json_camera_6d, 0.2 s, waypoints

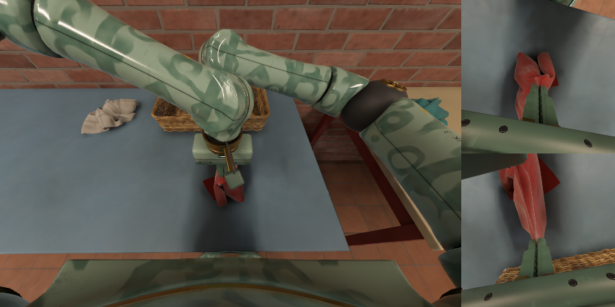R -18 -61 462, -2 57 82, -100 1 -2, 2. L -17 46 388, -2 57 82, -100 -1 -2, 2. Base. Head 0 56. Camera 497, 0 -56 -83
{"right": {"position": [-0.018, -0.061, 0.462], "rotation": [0.020, 0.824, -0.566, -1.000, 0.007, -0.024], "gripper": 0.002}, "left": {"position": [-0.017, 0.046, 0.388], "rotation": [0.005, 0.823, -0.567, -1.000, -0.009, -0.021], "gripper": 0.002}, "base": [0.000, 0.000, 0.000], "head": [0.001, 0.977]}

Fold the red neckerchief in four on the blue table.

{"right": {"position": [-0.044, -0.051, 0.474], "rotation": [0.020, 0.824, -0.566, -0.998, -0.013, -0.053], "gripper": 0.002}, "left": {"position": [-0.043, 0.055, 0.401], "rotation": [0.005, 0.823, -0.568, -0.998, -0.028, -0.050], "gripper": 0.003}, "base": [0.000, 0.000, 0.001], "head": [0.002, 0.977]}
